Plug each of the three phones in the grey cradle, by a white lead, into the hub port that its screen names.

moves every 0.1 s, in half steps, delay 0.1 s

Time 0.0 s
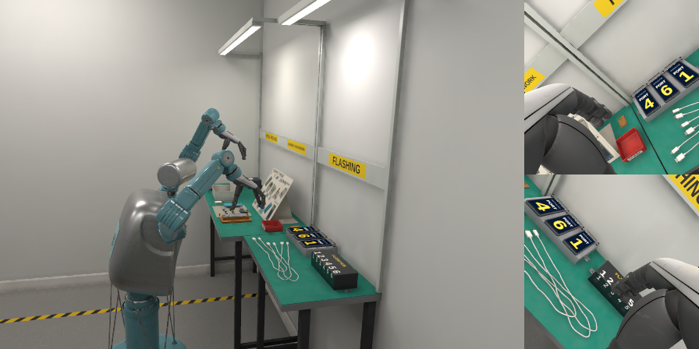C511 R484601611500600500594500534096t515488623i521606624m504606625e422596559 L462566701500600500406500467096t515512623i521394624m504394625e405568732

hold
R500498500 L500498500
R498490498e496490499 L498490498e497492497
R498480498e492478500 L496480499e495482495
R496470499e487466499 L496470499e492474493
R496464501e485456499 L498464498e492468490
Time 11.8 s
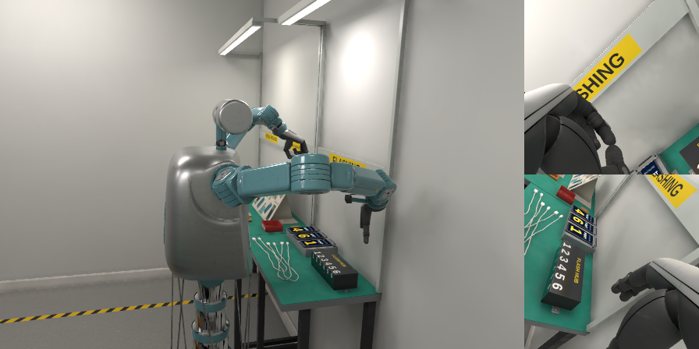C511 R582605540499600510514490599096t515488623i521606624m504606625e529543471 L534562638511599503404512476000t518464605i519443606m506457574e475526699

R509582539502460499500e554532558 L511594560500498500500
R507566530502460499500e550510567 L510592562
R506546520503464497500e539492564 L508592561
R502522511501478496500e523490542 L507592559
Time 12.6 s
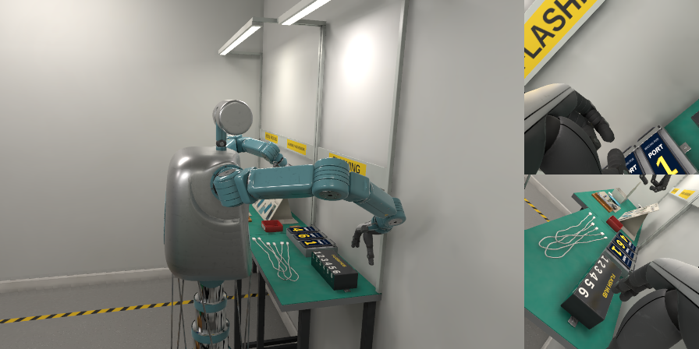C511 R584622549498599512479488597096t515488623i521606624m504606625e540546486 L537599662511599503404511474004t518467606i518439607m506457574e462551712

L472594551
L462592549
L456592547500498502500
L456592547
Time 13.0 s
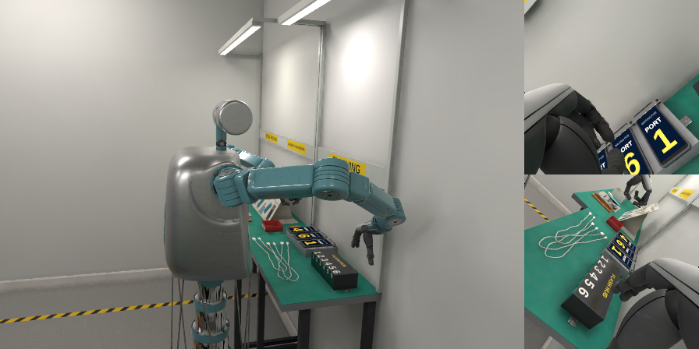C511 R584622549498599512479488597096t515488623i521606624m504606625e540546486 L532619673511599503404511474004t518467606i518439607m506457574e449561714

L456594547
L454594549
L454592549
L456590547500498500500
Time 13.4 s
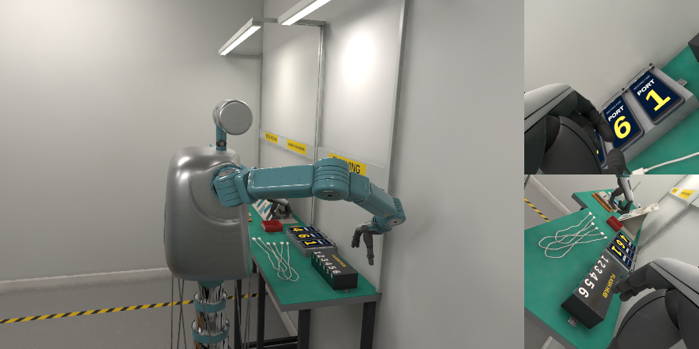C511 R584622549498599512479488597096t515488623i521606624m504606625e540546486 L521642685510599503404510473004t518467606i518439607m506457574e436565713

L457586543
L459570534
L460552524
L473530512
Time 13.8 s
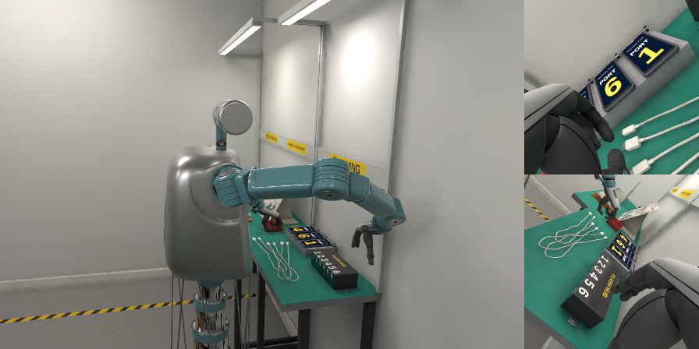C511 R584622549498599511479488597096t515488623i521606624m504606625e540546486 L512658693510599503404510472004t518467606i518439607m506457574e434567712

hold
L500500500
hold
hold
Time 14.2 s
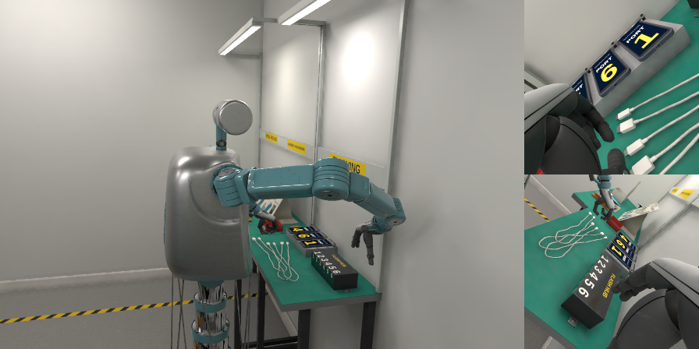C511 R584622549498599511479488597096t515488623i521606624m504606625e540546486 L509661694510599503404510472004t518467606i518439607m506457574e434567712

hold
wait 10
L502520492500500502500
L506542485500502502500
L508558483500502502500e557528503
